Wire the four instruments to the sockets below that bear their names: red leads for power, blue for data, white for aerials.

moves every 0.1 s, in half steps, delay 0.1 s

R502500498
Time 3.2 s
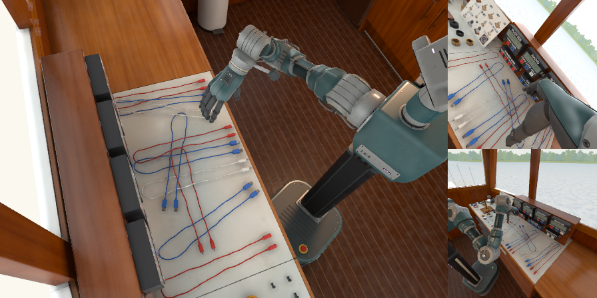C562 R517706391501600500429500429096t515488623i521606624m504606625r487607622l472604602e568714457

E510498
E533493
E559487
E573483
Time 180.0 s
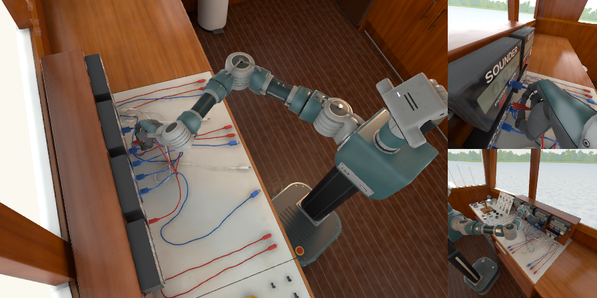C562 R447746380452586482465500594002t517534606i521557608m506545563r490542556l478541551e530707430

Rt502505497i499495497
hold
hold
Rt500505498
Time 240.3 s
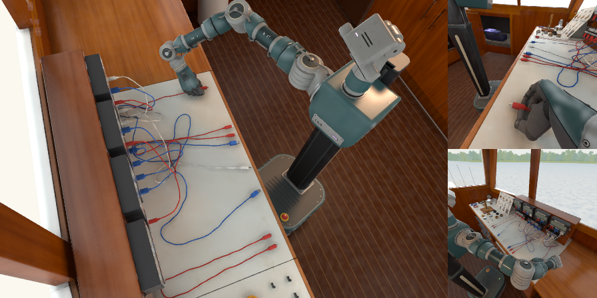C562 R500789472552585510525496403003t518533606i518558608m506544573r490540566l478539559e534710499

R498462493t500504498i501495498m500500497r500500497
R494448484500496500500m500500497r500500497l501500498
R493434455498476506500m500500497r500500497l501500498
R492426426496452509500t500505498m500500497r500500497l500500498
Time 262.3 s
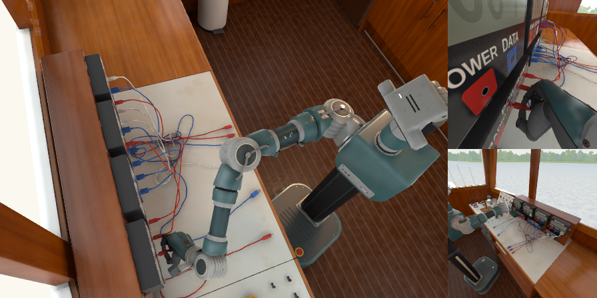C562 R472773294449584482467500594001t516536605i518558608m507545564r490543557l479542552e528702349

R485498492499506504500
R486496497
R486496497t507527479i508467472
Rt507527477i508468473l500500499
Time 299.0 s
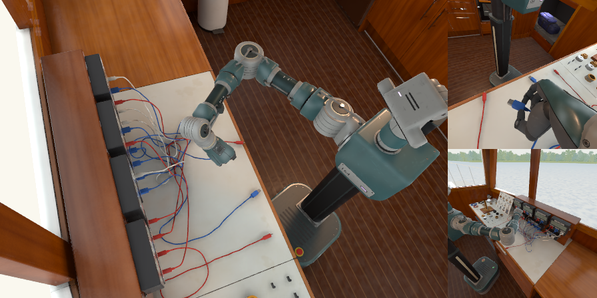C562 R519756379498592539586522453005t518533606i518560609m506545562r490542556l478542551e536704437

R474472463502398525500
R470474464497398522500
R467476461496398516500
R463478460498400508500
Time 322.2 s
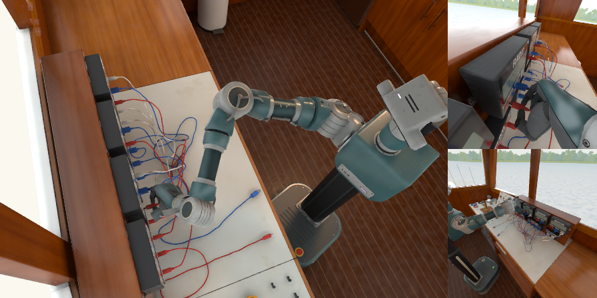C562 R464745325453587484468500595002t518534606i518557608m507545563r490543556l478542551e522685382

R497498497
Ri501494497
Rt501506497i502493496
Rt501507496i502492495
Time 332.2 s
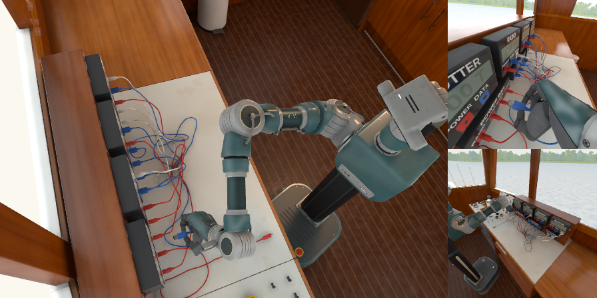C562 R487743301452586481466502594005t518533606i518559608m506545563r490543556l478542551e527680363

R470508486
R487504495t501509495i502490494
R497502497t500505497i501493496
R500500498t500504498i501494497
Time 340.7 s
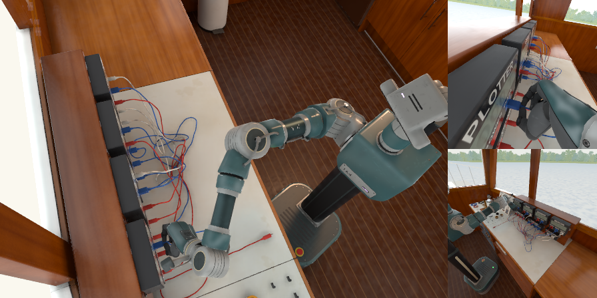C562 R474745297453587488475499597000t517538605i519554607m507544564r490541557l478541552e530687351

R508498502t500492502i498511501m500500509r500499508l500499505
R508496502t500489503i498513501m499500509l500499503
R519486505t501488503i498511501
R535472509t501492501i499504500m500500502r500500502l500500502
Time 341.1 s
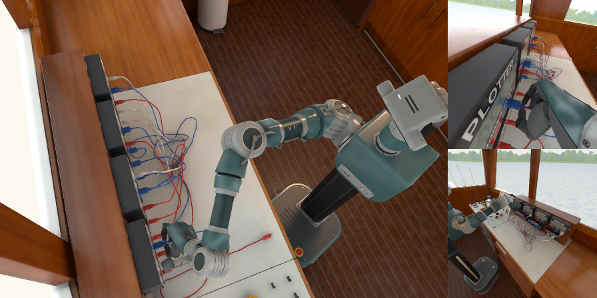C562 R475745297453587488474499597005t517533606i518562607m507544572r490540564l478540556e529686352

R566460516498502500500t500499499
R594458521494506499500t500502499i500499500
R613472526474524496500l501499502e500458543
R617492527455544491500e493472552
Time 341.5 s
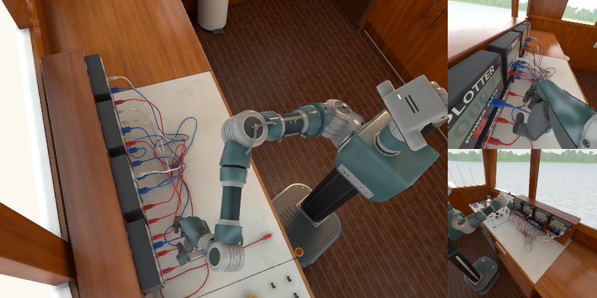C562 R487739299453587487476501597013t517527607i517567607m507544574r490540566l478540558e529680358

R607510525444564486500e484498554
R594520519443574482500e481514553
R581526514448582479500
R576526511454588476500
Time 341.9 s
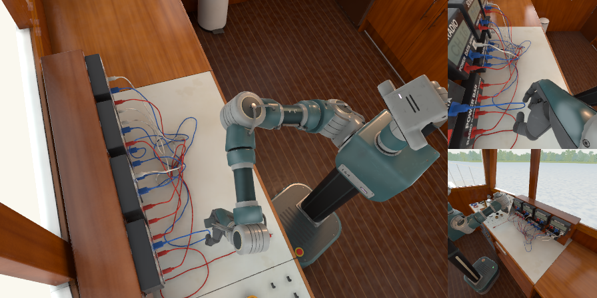C562 R508739304452584475516536592012t518528606i517566607m507544574r490540566l479539559e527677369

R570528509464592472500
R564528508470594470500
R559530504479594468500
R555532503486596466500
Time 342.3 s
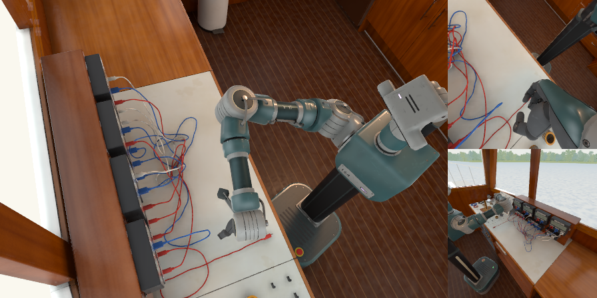C562 R522745306453586482571549551012t518528606i517566607m507544574r490540566l479539559e523683377

R553534503493596463500
R549534504498594460500
R547538503504592458500
R545540503509592455500
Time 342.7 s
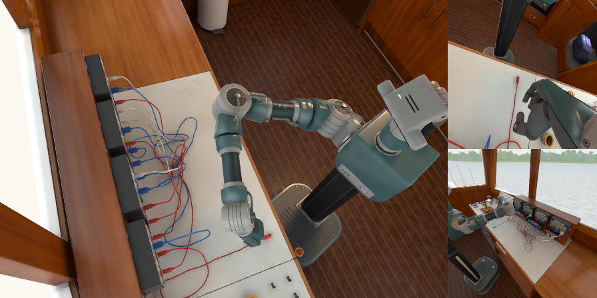C562 R533752308471596503595529491012t518528606i517566607m507544574r490540566l479539559e521690383

R543544502516588452500
R540548504519584449500
R540554506523580450500
R539560508524572452500
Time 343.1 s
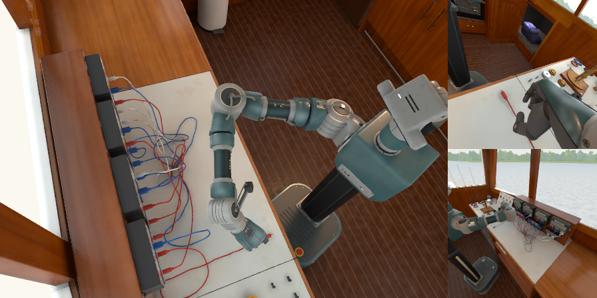C562 R543761309512597519577503436012t518528606i517566607m507544574r490540566l479539559e520699391

R535562507520556462500
R528560505513536472500
R518546502508518485500
R510532500
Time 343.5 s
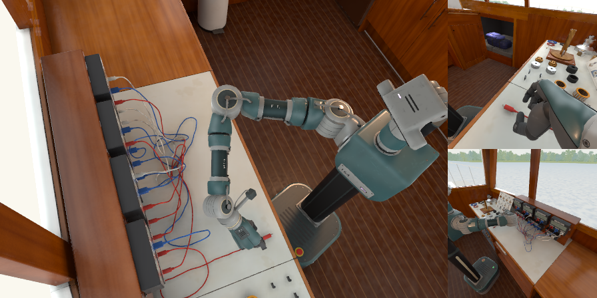C562 R551773310547586520544497410012t518528606i517566607m507544574r490540566l479539559e520708397

R506518500
hold
R504502501
hold
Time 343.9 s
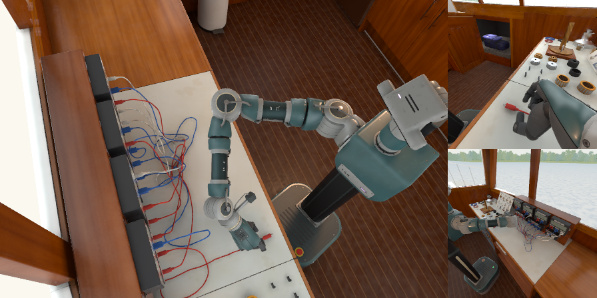C562 R552778310550584520542497409012t518528606i517566607m507544574r490540566l479539559e520711396

hold
hold
R529508499498502500500e500498500
R552520499498504501500
R548532499500504502500
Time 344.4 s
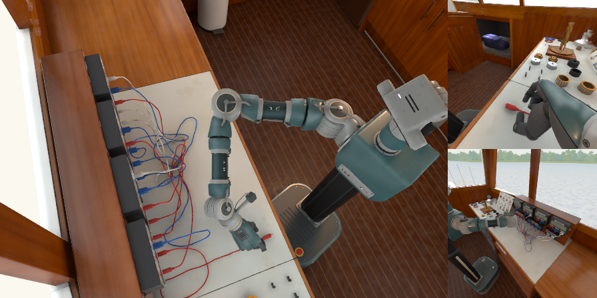C562 R554778310550584520541497409012t518528606i517566607m507544574r490540566l479539559e520710396

R526538502500504500500
R510536502
R504530501
R502522499
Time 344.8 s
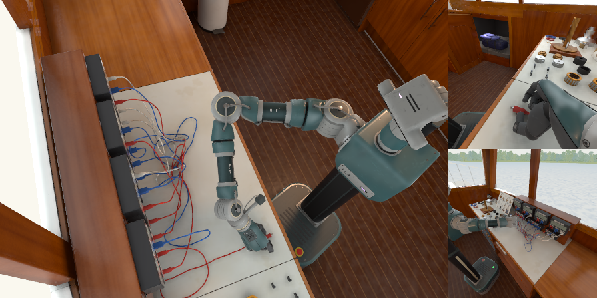C562 R560786310550584518539496408012t518528606i517566607m507544574r490540566l479539559e520713395

R502516499
R502510500
R502504500
hold
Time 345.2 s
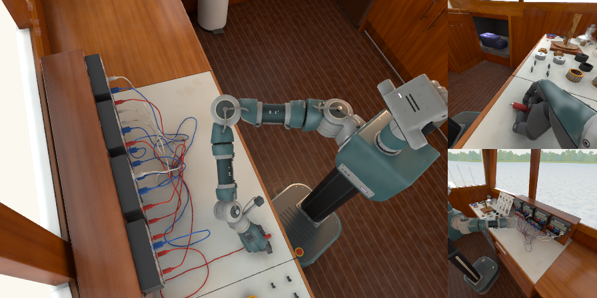C562 R560789310550585518539496408012t518528606i517566607m507544574r490540566l479539559e520715395

Rt499500501
Ri500499500
R504502499t499503501i501495501
R505500497t499504500i501495500
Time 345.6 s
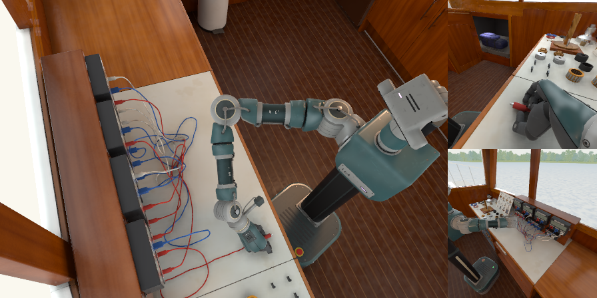C562 R560789310550585518539497408011t518528606i517566607m507544574r490540566l479539559e520715394

Rt499504500i501495500
Rt499503500i500495500
Ri500495500
R502500499t499502500i500495500
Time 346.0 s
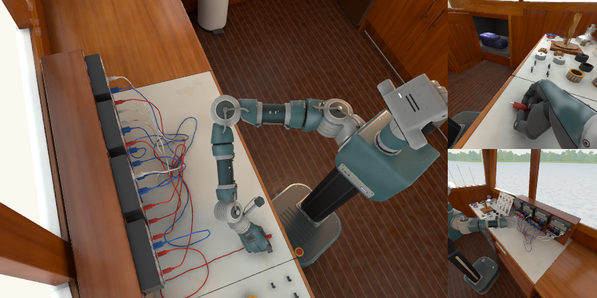C562 R560789310550585518539497408005t518532606i518560608m507544574r490540566l479539559e520715394

Rt499500500i500498499
Rt500505498i501494497m500500498r500500498l500500499
R502500500t500510496i502490494m500500497r500500497l500500497
R502496500t500511495i502489494m500500497l501500497
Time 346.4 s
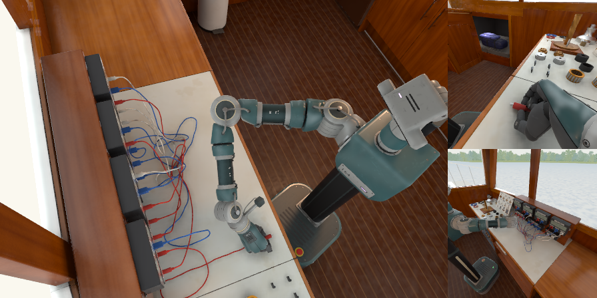C562 R561789310550585518539497408003t518532606i518558608m507544574r490540566l479539559e520715394

R502488500t501508497i502491496m500500497r500500497
R502480500t500505498i501495497m500500497r500500497l501501498
R498466501m500500497l500500498
R491452502500498502500m500500497r500500497l500500498
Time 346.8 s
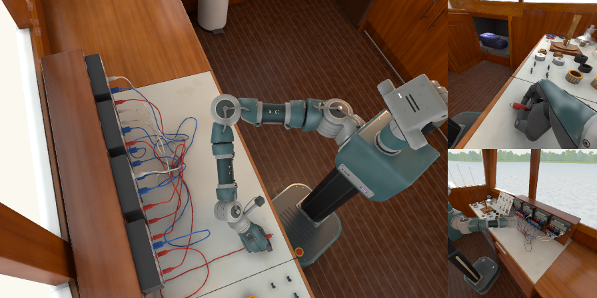C562 R560787310550585518539496408002t518534606i519557608m507544570r491540562l479539556e520714395

R477426500493486511500i501494497m500500497r500500497l500500498
R466406498486470521500m500500497l500501498
R461406492483450529500t501506497i502492496m500500497r499501498l500501498
R465424491484434531500t501507497i502491496r499501498
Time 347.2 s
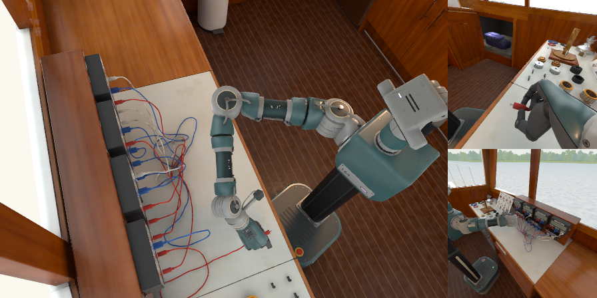C562 R556773310542589518548495413002t518534606i518557608m507544566r491540559l479540553e520707397

R468444488500422527500t501508496i502490495m500501498l500501499
R470456488517418521500t501509495i501490494r500501499l500501499
R472462487526412527500t501511494i501489493
R474466489521404540500r500502499l500501499
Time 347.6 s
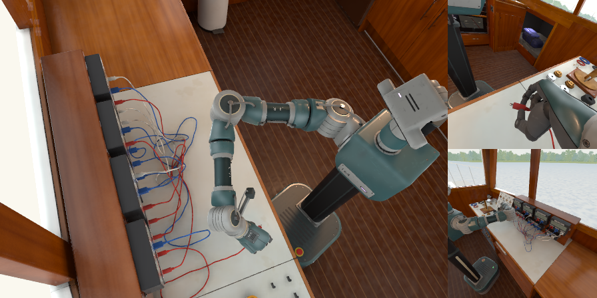C562 R547761309512594531585506448002t518534606i519557608m507545563r490541557l478541552e520699382

R473468491508398551500t501510495e531438411
R468470494497396555500
R465472493487396550500
R461476490482398541500
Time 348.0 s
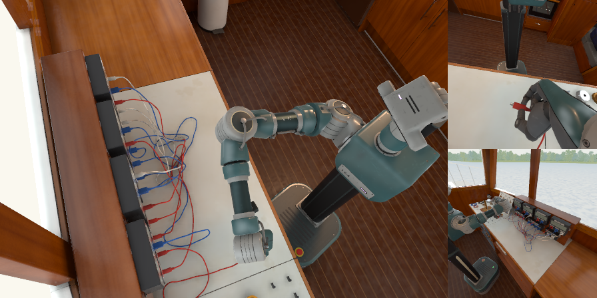C562 R538754307459587527591539514002t518534606i518557608m507545563r490543556l478542551e525687363

R459478490481402526500t501509495i502490494
R455478489486408515500t500506497i501493496m500500499r500501499
R450478485497414503500t500504498i501495497e494490540
R445478480511418499500
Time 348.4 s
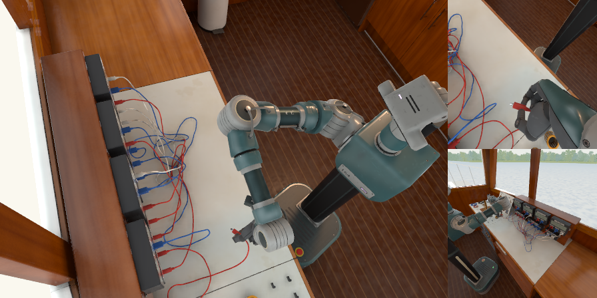C562 R528749303438576479553560560002t518534606i518557608m507545563r490543556l478542551e525682369

R440478477529422507500i501494497
R436482474544426521500
R428484466555432528500t500506497i501492496
R417486461562440526500t501507497i502491495
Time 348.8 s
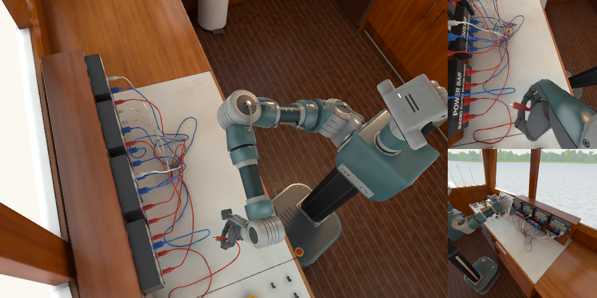C562 R516745298452579461508548588002t518534606i518557608m507545562r490543555l478542551e526679369

R403492457559452519500t501508496i502490494
R394500455552464515500t501509496i502489494
R402506461535478509500t501510495
R423508468517490504500i502489494
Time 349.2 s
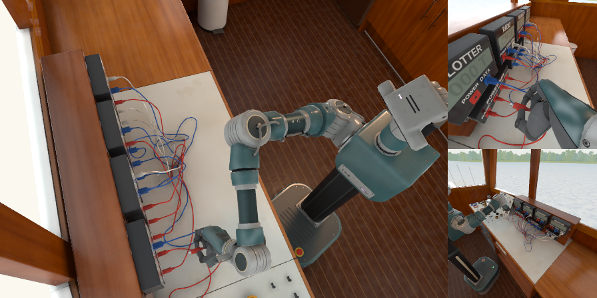C562 R496743290453585477470509595002t518534606i518557608m507545562r490543555l478542551e531679354

R447508481
R468508488
R485504492t501509495i502490494
R495502495t500506497i501493496
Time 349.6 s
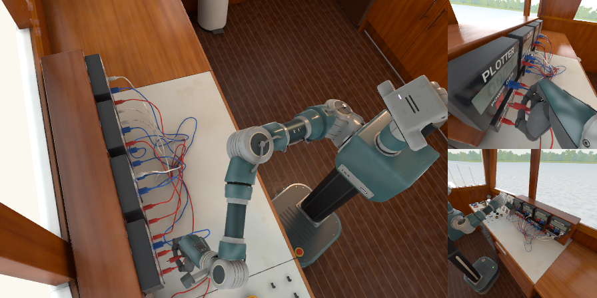C562 R483745286452586482465501594002t518534606i518557608m507545562r490543555l478542551e533684347

Rt500504498i501494497
hold
hold
R512494503
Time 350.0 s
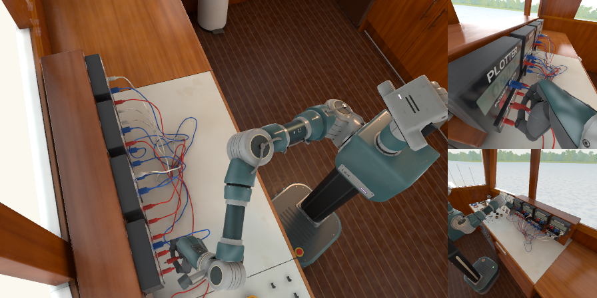C562 R482745285452586482465501594002t518534606i518557608m507545562r490543555l478542551e533685346

R519492507
R514494503
R502500500
R493504496
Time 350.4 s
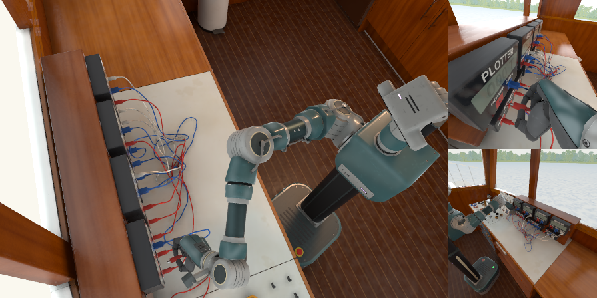C562 R484744286452586481465501594002t518534606i518557608m507545562r490543555l478542551e533683347

R491504496
hold
R500498498
hold
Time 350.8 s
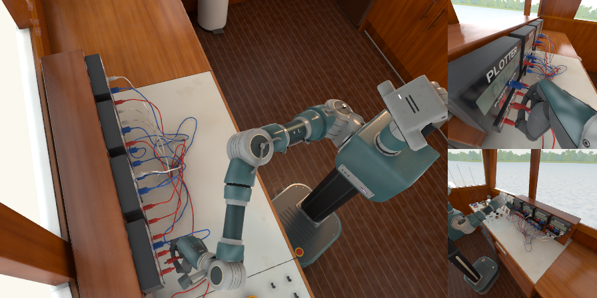C562 R482745285452586482466501594002t518534606i518557608m507545562r490543555l478542551e533685346

hold
hold
R493496494499506504500
R486494490499510506500
R488494491499508506500
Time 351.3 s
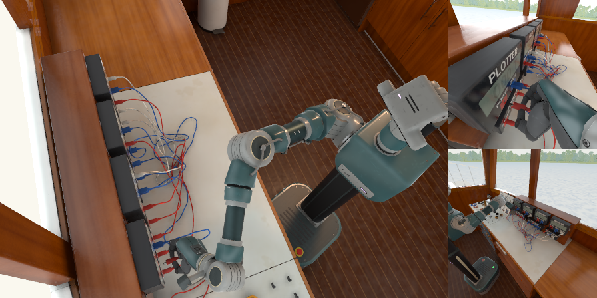C562 R480745284450585482468501595002t518534606i518557608m507545562r490543555l478542551e533685345

R491498494
R493498496
R494498499
R496498499
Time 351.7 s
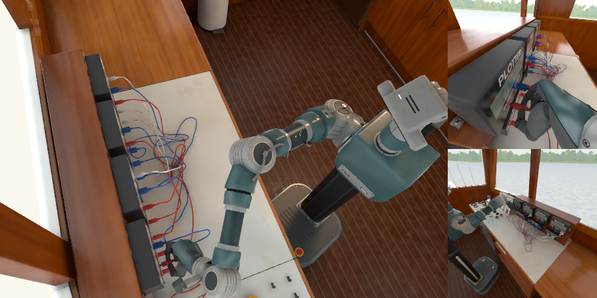C562 R478744283448584483470501595002t517534606i518557608m507545562r490543555l478542551e535687342

R496498499
Rt501506498i502492496
Rt501507497i502491495
Rt502508496i502490494
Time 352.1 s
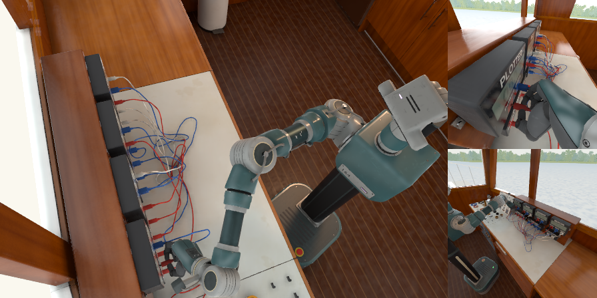C562 R478744283448584483470501595002t517534606i519557608m507545562r490543555l478542551e535687342

Rt502509496i502489494
Rt502510495i502488493
hold
hold
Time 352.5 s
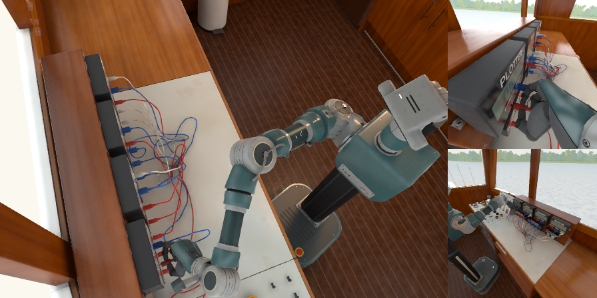C562 R477744283448584483470501595002t516534606i522557608m507545562r490543555l478542551e535687342

Rt503510495
hold
R499498496t504515492i500484489m500500501r500499501l500500501
R496496493500502500500t506525483i502475480m500500502l501499501
R492496490500504502500t507531476i504471473
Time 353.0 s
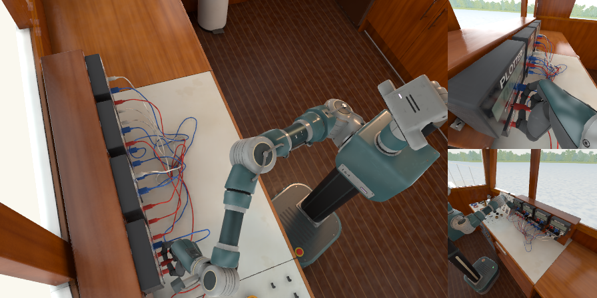C562 R477744283448584483470501595002t516534606i521557608m507545562r490543556l478542551e535687342

R490496491500506502500i507471473m499500500
R487496493499506504500t507531476i508470473m500500499r500501499
R483496494497506503500t508529477i509469472l500501499
R481498495497506503500t508528478
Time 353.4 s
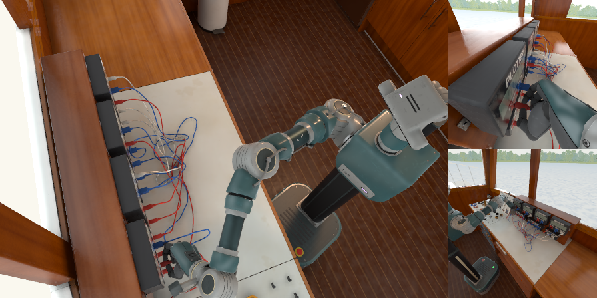C562 R476744282447583485473501596000t515537605i518559608m506545563r490542557l479541552e537689339

hold
R490498500
hold
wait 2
R497498503t505519487i505476485
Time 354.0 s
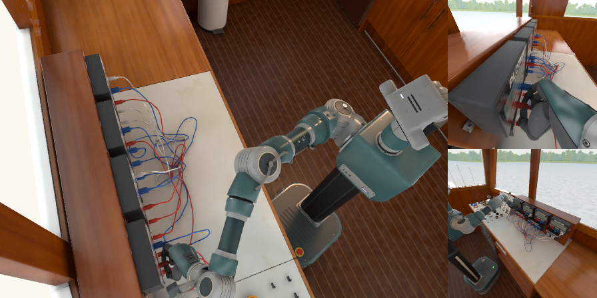C562 R475744281446583485476501597000t515538605i518560608m507545563r490543556l478542551e538691337

R503498505t501505498i501493498
R504500507t500499500i500501500
R506498508i500502500
R513490507t500499499i500503500
